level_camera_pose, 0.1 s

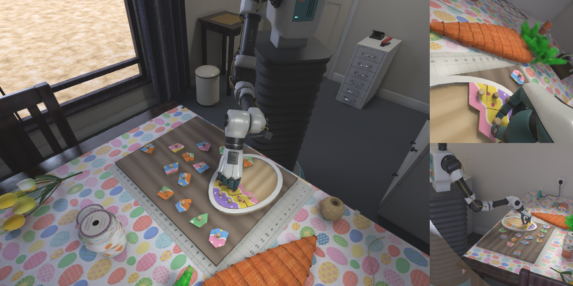R 70 672 522, 1 100 1, -16 1 -99, 1, tips 15 34 125, 16 58 126, 7 43 70, -9 40 62, -22 39 56. Base. Camera 723, 0 67 74, 100 0 0
R518668380501600501484501401001t500500500i500500500m500500500r500500500l500500500 B500500500

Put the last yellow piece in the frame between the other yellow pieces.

R517669380500600501484501401002t500499500i500501500m500500501r500499500l500500501
